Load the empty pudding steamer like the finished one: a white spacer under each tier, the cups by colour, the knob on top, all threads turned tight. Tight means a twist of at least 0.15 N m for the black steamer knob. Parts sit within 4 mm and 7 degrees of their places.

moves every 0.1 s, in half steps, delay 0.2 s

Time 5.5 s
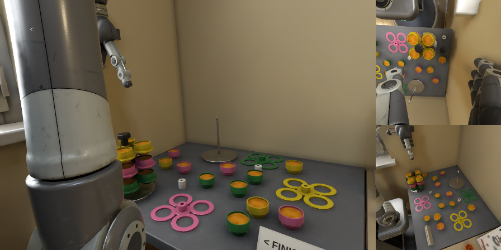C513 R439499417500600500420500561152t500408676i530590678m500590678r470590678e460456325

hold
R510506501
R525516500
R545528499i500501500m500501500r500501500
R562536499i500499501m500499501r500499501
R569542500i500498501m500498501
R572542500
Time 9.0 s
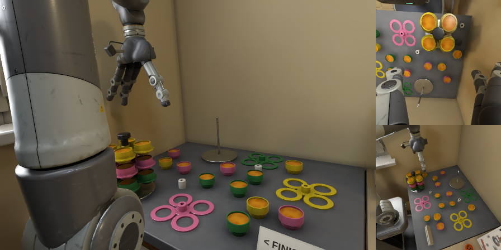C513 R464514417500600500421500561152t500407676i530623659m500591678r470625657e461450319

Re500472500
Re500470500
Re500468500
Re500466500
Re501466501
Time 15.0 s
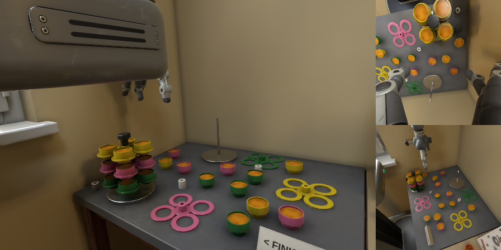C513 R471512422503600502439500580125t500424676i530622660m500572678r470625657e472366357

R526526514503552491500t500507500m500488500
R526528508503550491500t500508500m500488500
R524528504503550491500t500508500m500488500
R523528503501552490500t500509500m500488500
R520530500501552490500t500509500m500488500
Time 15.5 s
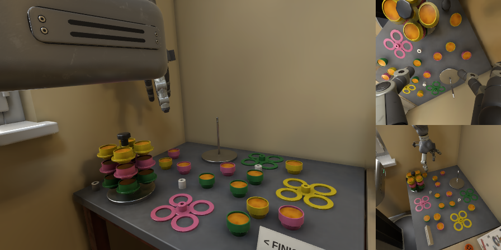C513 R479520426512599501491500600095t500434676i530622660m500552678r470625657e467372367

R518530498500550492500t500510500m500488500
R518528495498550490500t500510500m500488500
R518530493497552492500t500509500m500488500
R517530491497552492500t500510500m500489500
R515530490496550493500t500511500m500495500
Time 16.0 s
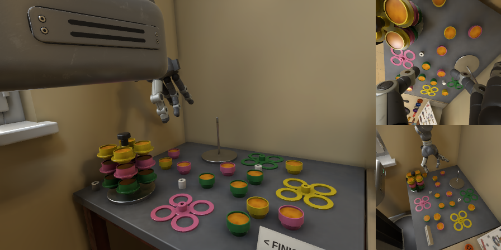C513 R484527425518598493535500594067t500446676i530622660m500536678r470625657e461377375

R514528488496550493500t500512500m500496500
R515528487496552493500t500512499
R514528486494550494500t500513499m500498500
R511528486496550496500t500505500
R511528483494552497500t500506499i500501499m500489497r500498502
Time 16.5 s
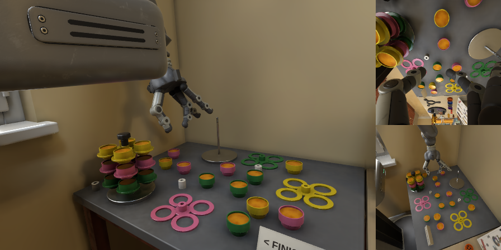C513 R488536422518596479576500565043t500461676i530622660m500528678r470625657e457386384

R510528479491550497500t500503500i500503497m500499500r500499500
R508526477491550497500t500505500
R505524474493552499500t500502500m500504501r500501499
R502522472493552499500t500507498i500501499m500490497r500501499
R501522470493550499500t500502500i500505496m500501500r500505496
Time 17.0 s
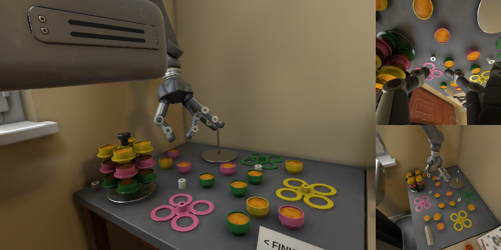C513 R491543416507594466598500520033t500469676i530621660m500525678r470620661e459395392

R500522472493550502500m500503501
R501524470492552503500i500504497
R501528473492552503500
R500532475494552503500
R500536477494552503500
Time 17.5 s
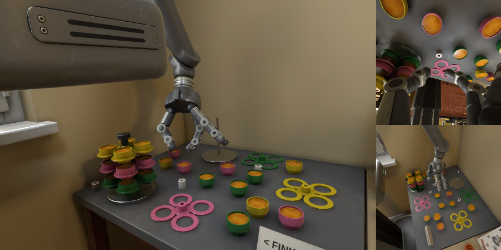C513 R490550408488591460595500470031t500471676i530626656m500526678r470623659e466401397

R501538479493550504500
R501540484494548506500
R501542490497546506500
R503540494499532504500
R501536496499516501500
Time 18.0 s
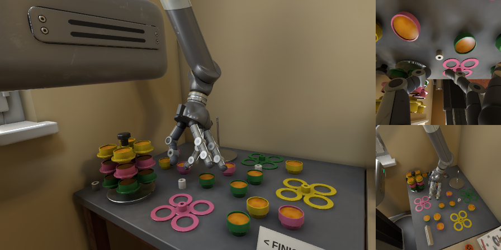C513 R490560403466587466570500429032t500471676i530624658m500526678r470623658e478410400

R499522499500508500500
hold
R501500499500500500500
hold
hold
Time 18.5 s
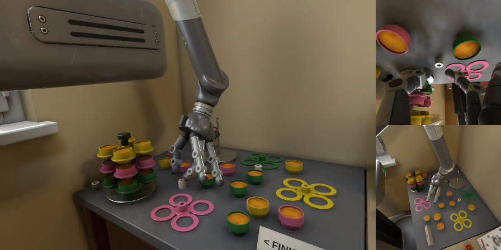C513 R490567402460587470561500421032t500471676i530624658m500526678r470623658e484416402

R499510499
R499520496500498500500
R499526499
R500524503
R500520500
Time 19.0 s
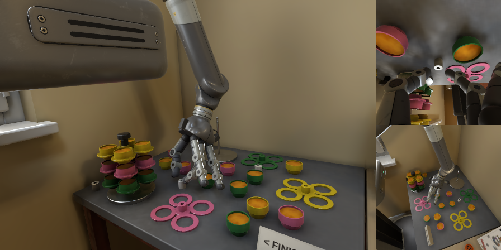C513 R489571402461587469562500421032t500471676i530624658m500526678r470623658e484419403

R501514499
R500506500
hold
hold
hold
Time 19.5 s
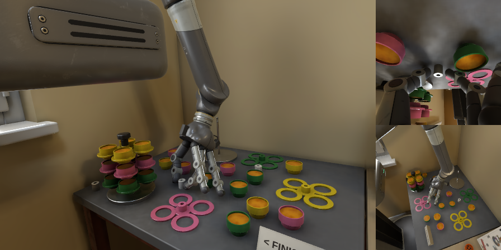C513 R490574402461587469562500421032t500471676i530624658m500526678r470623658e485422404

Rt500508500m500495500
Rt500510500
Rt500505500m500495500
Rt500505500m500494500
Rt500501500m500497499r500501499
Rt500506498i500499501m500491497r500499501
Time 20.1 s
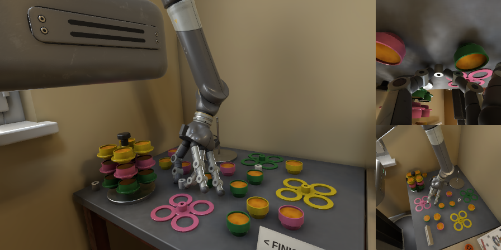C513 R489574402461587469562500421020t500478676i530624658m500521678r470623658e485422404

Rt500510496i500495505m500485494r500495504
Rt500511495i500491508m500484493r500492507
R500490500t500511496i500491507m500483494r500491507
R500472500i500492506m500484494r500492506
R503454503500490500500i500492506r500492506
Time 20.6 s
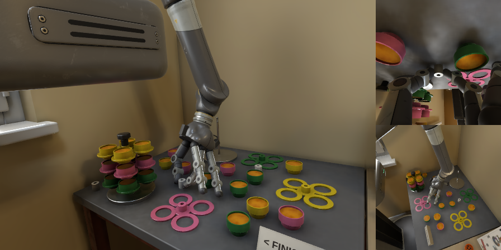C513 R490573402461587469562500421015t500480675i530616664m500518677r470616665e485422404

R504438507500470500500i500492505r500493505
R504430513500454500500
R504430515500448500500i500497502r500499501
R507432518499446501500i500495503
R510434521497444500500
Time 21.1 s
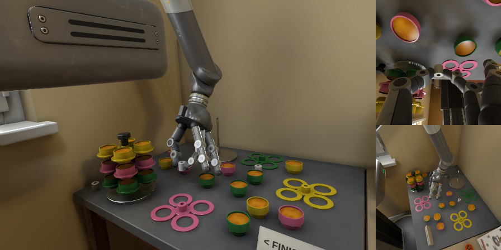C513 R490558404470587461579500439015t500480675i530606671m500518678r470607671e478412401

R510438524499444499500i500498501
R509442525499444499500i500499500
R512446528499444501500
R516452529499444501500i500498501
R517456534499444499500i500496502
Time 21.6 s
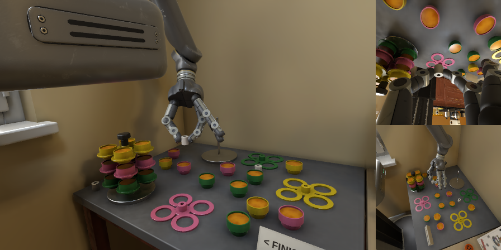C513 R494541410494587451599500488015t500480675i530602673m500518678r470606671e467401397

R517460537499446499500
R520468539499446499500
R525474543500444500500
R528482546500444500500i500498501
R528488546499446499500
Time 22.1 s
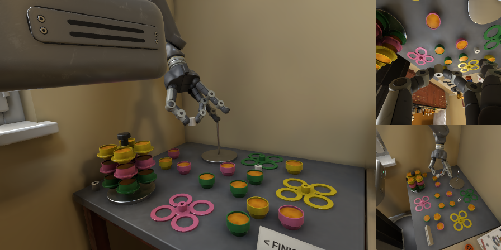C513 R500530420520587454592500540015t500480675i530598675m500518678r470606671e459396393

R529494548500446500500
R530498549500444500500
R532498550501444499500
R530500552501446499500
R533500552501446499500
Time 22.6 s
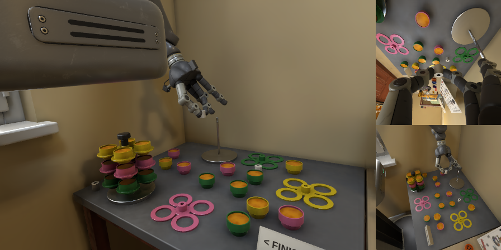C513 R509528434540587471558501582015t500480675i530597676m500518678r470606671e457395392

R536500555501444499500
R536500555501446501500
R535502553501452501500
R532508545501464499500
R522520532501478499500
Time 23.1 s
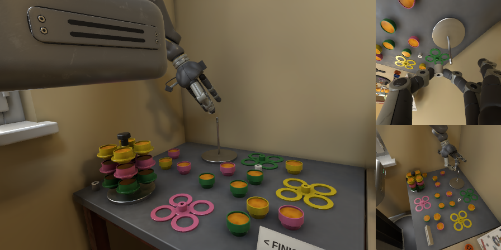C513 R518528450550587495510501600015t500480675i530597676m500518678r470606671e460394392

R513520518
R504508507501498501500
hold
hold
hold
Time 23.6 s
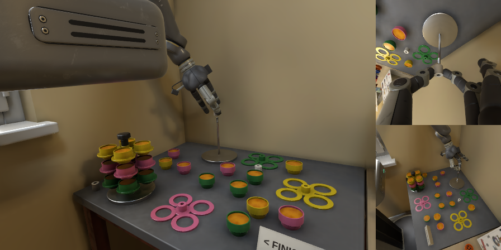C513 R522531457550587502495500600015t500480675i530597676m500518678r470606671e463397394

R501504501
R504508501
R503512500
R501516501
R500522500
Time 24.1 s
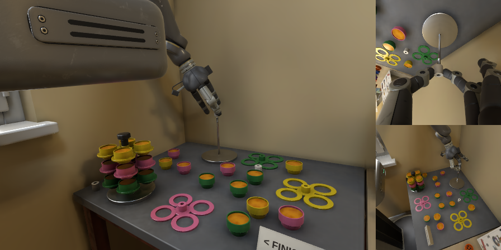C513 R523532457550587502495500600015t500480675i530597676m500518678r470606671e463398395

R500526500
R500524500
R500520500
hold
hold
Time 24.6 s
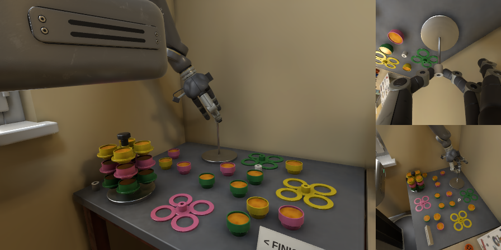C513 R523539457550587502496500600015t500480675i530597676m500518678r470606671e463402397

hold
hold
R500518500
R500538500
R500556500
R500566500
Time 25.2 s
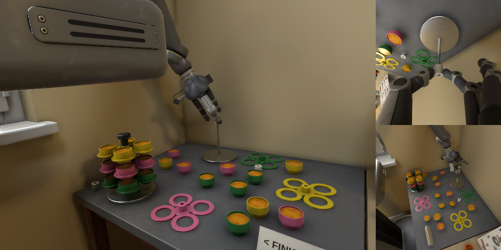C513 R523541457550587502495500600015t500480675i530597676m500518678r470606671e463404399

R500572500
R500572500
R500568500
R500560500
R500546500
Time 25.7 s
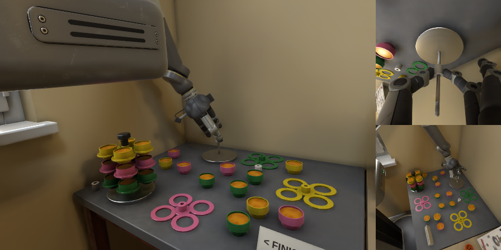C513 R523559457550587502496500600015t500480675i530597676m500518678r470606671e462418405

R500530500
R499514499
hold
hold
hold
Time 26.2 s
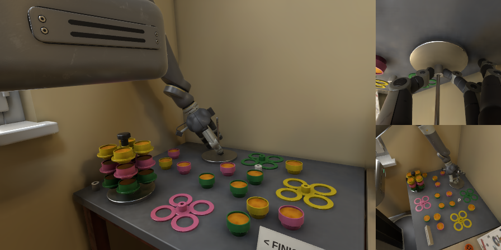C513 R523570457550587502496500600015t500480675i530597676m500518678r470606671e461428409

Rt500505498m500492497r500501499
Rt500501500m500499500r500501500
Rt500498500m500501500
Rt500497500m500502500r500501499
Rt500496500m500504500
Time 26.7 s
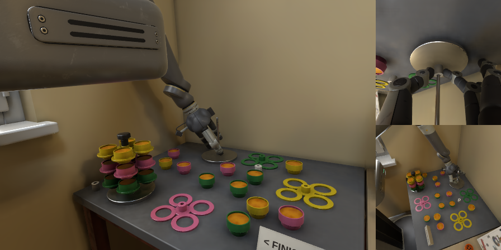C513 R523570457550587502495500600017t500479675i530597676m500520678r470605672e461428409

Rt500494500i500508496m500506500r500505497
Ri500516490r500512492
R501500499t500496500i500516490r500512491
Ri500516489r500511491
Ri500513490r500509492
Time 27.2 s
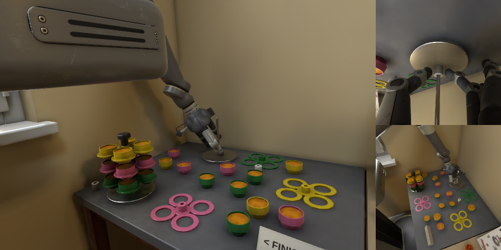C513 R523571457550587502495500600029t500473675i530607670m500526678r470614666e461428409

R500490500i500510492r500509492
R500472500i500506495r500505496
R500446500501494501500
R503422500500484503500r500505496
R503406497499476507500i500501499r500503497
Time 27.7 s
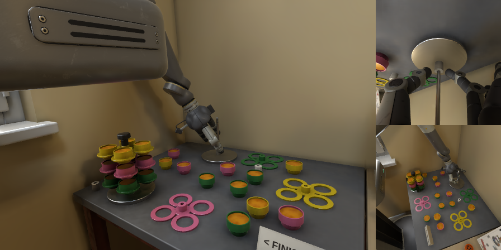C513 R523566457550587503495500600031t500472675i530623658m500526678r470621660e461425408

R504400496497472509500
R510396496496468510500r500502498
R511396494496466510500r500504497
R515402493496468510500
R520420491496472510500r500502498
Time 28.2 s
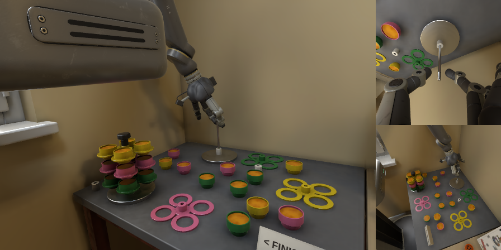C513 R524537456540590515466500594031t500472675i530624657m500526678r470623659e472395392

R532446487496474507500
R552476478496474507500
R569494472494474509500
R582500465494470509500e590498459
R587500462494468509500e584504456
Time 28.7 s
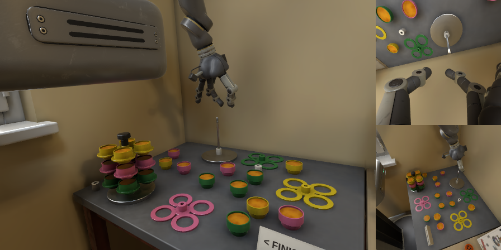C513 R533524452530593520444500583031t500472675i530625657m500526678r470625657e487385379

R586500463494468509500e581510456
R579504465493468507500e576516459
R562516474494472506500e566524472
R542538482494476506500
R525564491493472504500
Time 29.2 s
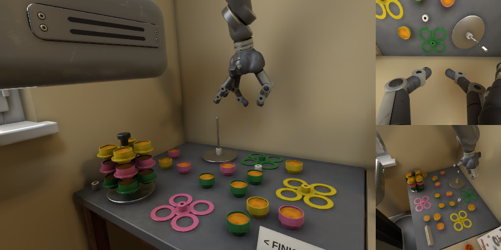C513 R556526442516596521421500561031t500472675i530625657m500526678r470625657e513388366

R517588494493468504500
R510600496492468503500
R507602498492468503500
R504600501492470503500
R503592500494476503500
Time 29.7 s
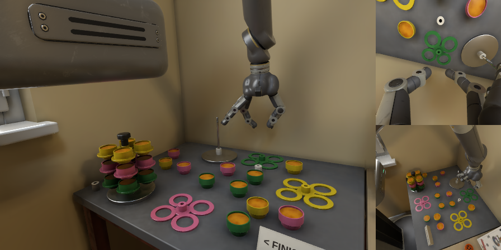C513 R560547440507598517407500538031t500472675i530625657m500526678r470625657e526402368

R501572499497484500500
R501548499499492499500
R497522500
R500504500
hold
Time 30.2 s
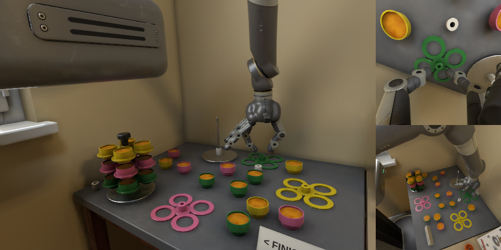C513 R561567440503599513402500522031t500472675i530625657m500526678r470625657e534421373

hold
R500510500
R497520500
R497526500
R499522501
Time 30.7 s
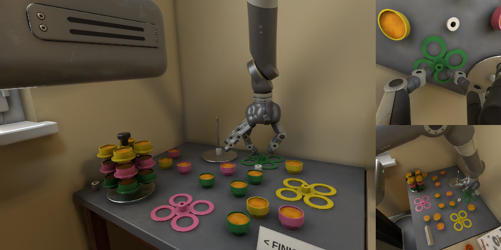C513 R561568440503599514403500522031t500472675i530625657m500526678r470625657e534422373

R500518500501500501500
R500512500
R501506501
hold
hold
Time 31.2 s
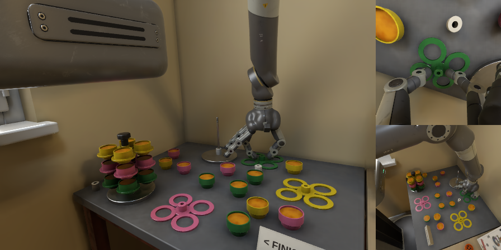C513 R560573440503599514403500522031t500472675i530625657m500526678r470625657e535427374

hold
Rt500503500m500496500
Rt500509500m500495500
Rm500495500
Rt500504500m500495500
Rt500503500m500495500
Rm500496499r500499501
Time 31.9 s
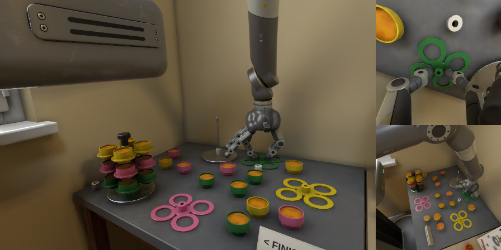C513 R560573440503599514403500522021t500478675i530625657m500522678r470625657e535427374

Rt500507498i500495505m500489496r500495505
Rt500512495i500493506m500482492r500493506
R500498500t500513494i500493506m500480491r500493506
R500480500t500514495i500490508m500479492r500492506
R500456500i500493505r500492506
R500428500i500495503r500492506
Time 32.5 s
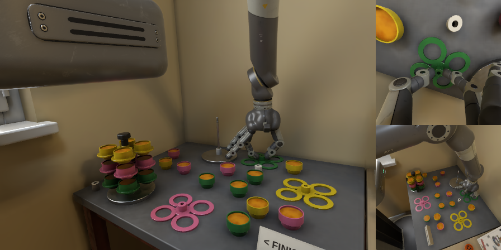C513 R560573440503599514403500522015t500481675i530617664m500519677r470619662e535427374

R499410499i500497502m500479491r500492505
R497396500t500512495m500480491r500492505
R494392503
R493392504497498500500t500511496m500481493r500494503
R489396506
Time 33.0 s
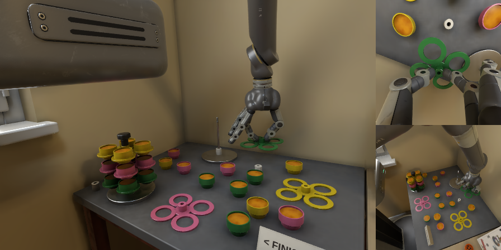C513 R560553440503599514402500522015t500481675i530605672m500519678r470606671e532412369

R482414507r500495502
R472438512m500482492r500495502
R451470522
R431492534500498500500t500510496m500483493r500496502
R414500539
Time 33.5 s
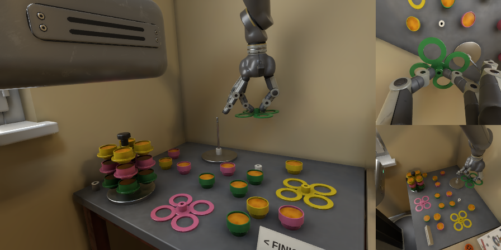C513 R554527442503599514402500521015t500481675i530606672m500519678r470598675e523395364

R406500542
R407498541t500511496
R414502537499498501500
R438512526
R465522516
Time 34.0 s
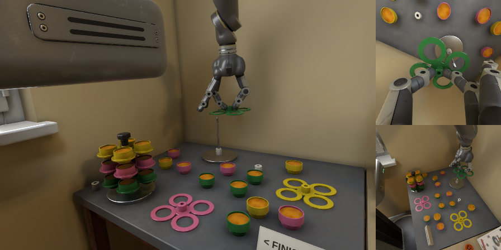C513 R533527452503599514402500521015t500481675i530606672m500519678r470595676e514393371

R487516507
hold
hold
hold
R500504500
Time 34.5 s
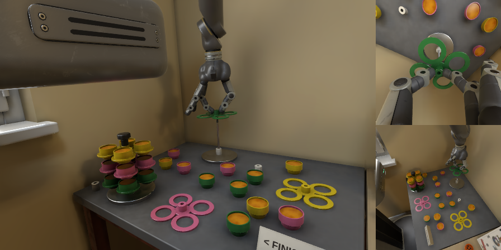C513 R524531457503599513402500520015t500481675i530606672m500519678r470595676e511395376

R501508499
R501512499500502503500
R500516500
R501522501500500500500
R500524500
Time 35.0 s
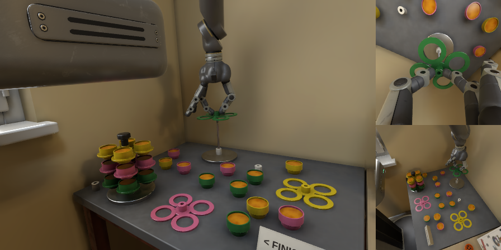C513 R524532457502599513402499520015t500481675i530606672m500519678r470595676e512396376

R500524500
R500520500
hold
R500502500
hold
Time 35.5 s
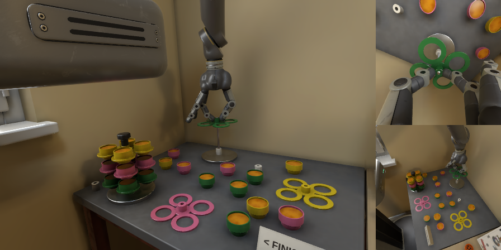C513 R524539457502599513402499520015t500481675i530606672m500519678r470595676e513400379

hold
R500518500
R500540500
R500560500
R501570499
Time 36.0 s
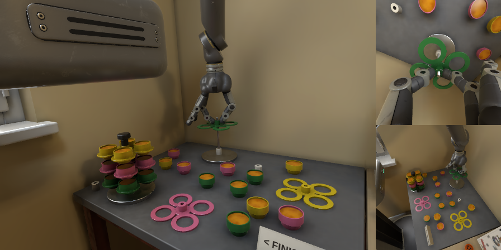C513 R524542457502599513402499520015t500481675i530606672m500519678r470595676e513401380

R500572500
R500566500
R500550497
R500532500
R500514500
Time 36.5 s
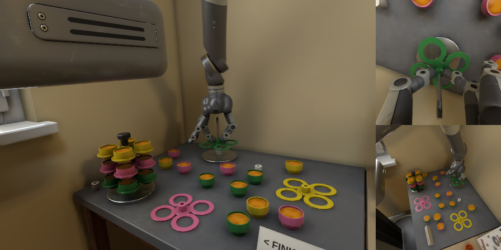C513 R524562457502599513402499520015t500481675i530606672m500519678r470595676e515415388

R499504499
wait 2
R500502500t500508497i500502499m500487495
Rt500503499i500501500m500495499
Rt500499500m500501500
R499498499t500498500m500502500
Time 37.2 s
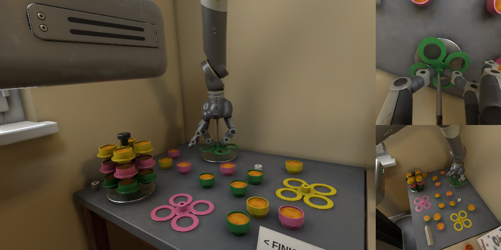C513 R524564457502599513402499520015t500481675i530606671m500519678r470595676e515417388

R497484494t500496500m500503500
R491468486500504500500t500496500m500504500
R477466461500520500500t500487500i500509494m500511500r500515492
R464476440497536500500t500482500i500507495m500516500r500517491
R461488426496548501500i500513490m500514500r500520487
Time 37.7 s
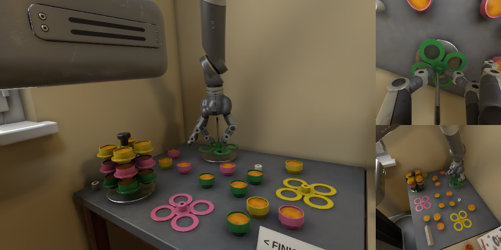C513 R522559454502599513403499524024t500476675i530605672m500523678r470595676e514413387

R468500418496554501500t500490500i500508494r500515489
R483506417497556500500i500508494r500513490
R499506418497556500500
R510506421496556501500i500505496r500505496
R522506423497556503500i500505495
